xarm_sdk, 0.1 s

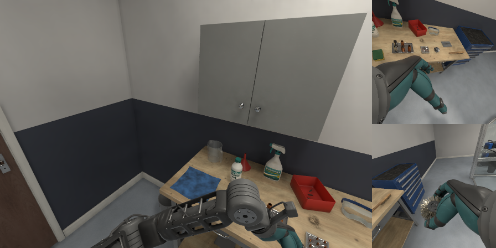R 496 -403 282, 60 23 -76, 33 -94 -1, 69, tips 15 6 124, 21 90 125, 4 91 125, -12 84 122. L 543 91 389, -9 -76 -64, -88 -25 42, 96, tips 15 12 123, 21 -106 124, 4 -106 125, -13 -107 122. Base. Head 56 25. Camera 211 76 857, 51 75 -42, 83 -56 0
right.set_servo_cartesian([495.8, -402.6, 281.7, -178.9, -40.1, 18.8])
right.set_gripper_position(609)
right.move_thumb(15.0, 6.5, 124.5)
right.move_index(21.4, 89.6, 125.4)
right.move_middle(4.1, 90.8, 125.3)
right.move_ring(-12.4, 83.8, 121.6)
left.set_servo_cartesian([543.2, 91.1, 389.3, 147.1, -40.2, -51.6])
left.set_gripper_position(850)
left.move_thumb(15.0, 12.0, 123.1)
left.move_index(21.1, -105.6, 124.2)
left.move_middle(4.0, -106.2, 125.3)
left.move_ring(-12.6, -106.9, 121.5)
base.move(0.0, 0.0, 0.0)
head.move(56.1, 25.0)

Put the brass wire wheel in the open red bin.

right.set_servo_cartesian([496.3, -402.5, 282.3, -179.0, -40.1, 18.8])
right.set_gripper_position(476)
right.move_thumb(16.2, 27.8, 122.6)
right.move_index(20.5, 76.3, 125.3)
right.move_middle(3.8, 82.1, 125.1)
right.move_ring(-12.4, 84.0, 121.6)
left.set_servo_cartesian([543.8, 91.0, 389.6, 147.1, -40.2, -51.6])
base.move(53.8, 21.5, 4.3)
